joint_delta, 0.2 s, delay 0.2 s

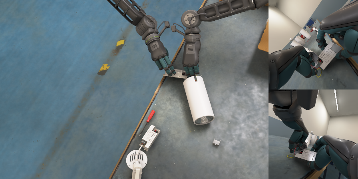R joints 37 8 -94 69 -74 -33 146, 471 198 34, 35 65 -67, 70 29 65, 34, tips 16 22 124, 24 71 125, 7 71 125, -10 43 56. L joints 32 55 -80 112 -11 -77 87, 455 283 35, 17 31 -93, -96 -17 -23, 4, tips 15 -33 124, 15 -61 126, 6 -44 74, -10 -40 66. Torso joints 409. Base. Camera 1242 498 1352, -42 -27 -87, -42 90 -8

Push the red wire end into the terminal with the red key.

R500500500500501500499485t503529491i498485496m499487495r500499500 L498497500490497507503501t500501500i500500500m500500500r500500499 B500500500
